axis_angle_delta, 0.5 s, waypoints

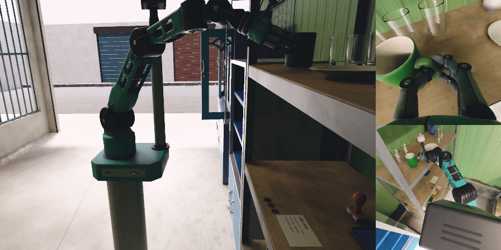R 365 632 467, 24 87 -43, 95 -31 -9, 4, tips 0 -9 121, 19 0 121, 0 10 122, -19 6 123. Camera 1144 401 458, -96 -7 -27, -7 100 -2

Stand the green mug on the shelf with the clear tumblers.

position: 0.0 0.0 -0.7; rotation: 0.56 0.82 0.04 0.3; gripper: 0.0; thumb: 0.0 2.1 -1.2; index: 0.0 -0.7 -0.4; middle: 0.0 -1.4 -0.6; ring: 0.0 -1.3 -0.6
